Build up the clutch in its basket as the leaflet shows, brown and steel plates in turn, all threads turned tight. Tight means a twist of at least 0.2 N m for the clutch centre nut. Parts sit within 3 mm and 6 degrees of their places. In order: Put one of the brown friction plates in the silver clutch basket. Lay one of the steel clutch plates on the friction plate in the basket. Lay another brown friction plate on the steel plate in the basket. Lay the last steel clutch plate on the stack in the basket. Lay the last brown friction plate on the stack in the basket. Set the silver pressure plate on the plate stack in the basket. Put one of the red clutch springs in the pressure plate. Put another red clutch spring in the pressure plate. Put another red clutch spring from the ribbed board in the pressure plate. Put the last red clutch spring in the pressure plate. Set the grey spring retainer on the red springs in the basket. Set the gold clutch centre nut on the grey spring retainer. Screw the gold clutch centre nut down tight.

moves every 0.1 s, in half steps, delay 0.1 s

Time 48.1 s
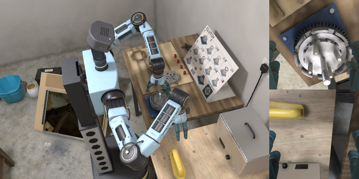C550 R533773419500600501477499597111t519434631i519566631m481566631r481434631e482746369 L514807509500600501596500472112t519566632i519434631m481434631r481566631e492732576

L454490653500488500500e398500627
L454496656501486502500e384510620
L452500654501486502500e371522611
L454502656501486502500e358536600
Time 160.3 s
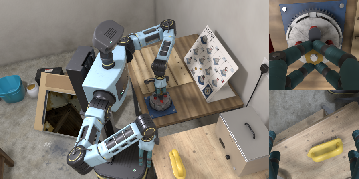C550 R497773387500600500526500596111t519434631i519566631m481566631r481434631e429746367 L518803498500600499493501600000t519506630i519490631m481493630r481510631e535746573

L497500502500494500500t499519501i500484500m500481501r500516500
L497500502500450500500t500514500i500489500e499490498
L498500504500406500500t500506500i500495500m500495500r500505500
L499500503500376500500i500499500
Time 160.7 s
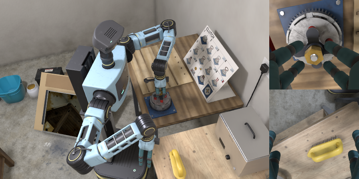C550 R497773387500600500526500596111t519434631i519566631m481566631r481434631e429746367 L517803498500600500483500599036t518527631i519474631m481474631r481525631e535745572

L499498503500364500500
L499500503500360500500
L498500501500360500500e500490500
L498500501500358500500
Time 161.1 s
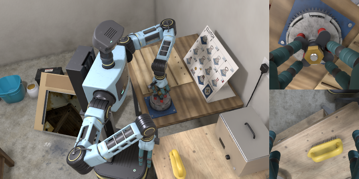C550 R497773387500600500526500596111t519434631i519566631m481566631r481434631e429746367 L518803498500600500419500559036t519526631i519474631m481474631r481526631e535744572

L498498501500358500500
L499498503498358501500
L498498504498360501500e496486500
L493500507500360500500
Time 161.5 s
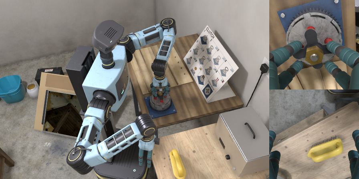C550 R497773387500600500526500596111t519434631i519566631m481566631r481434631e429746367 L518803498500600500402500481036t519526631i519474631m481474631r481526631e535743573

L487500510500360500500
L484500508500358500500
L480500503500358500500
L479500497500358500500e503484489
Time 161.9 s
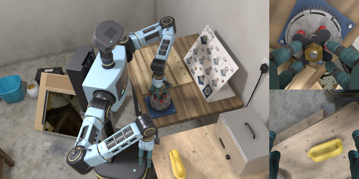C550 R497773387500600500526500596111t519434631i519566631m481566631r481434631e429746367 L516803499500600500446500416036t519526631i519474631m481474631r481526631e534741573

L479500492500366500500e504482483
L485500491500404500500
hold
L496498500498480501500
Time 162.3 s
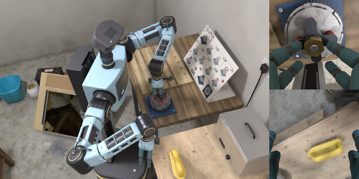C550 R497773387500600500526500596111t519434631i519566631m481566631r481434631e429746367 L513803497500600500512500401036t519526631i519474631m481474631r481526631e535738570

hold
hold
L499500503500500500500
L498500501t500488500i500512500m500512500r500489500
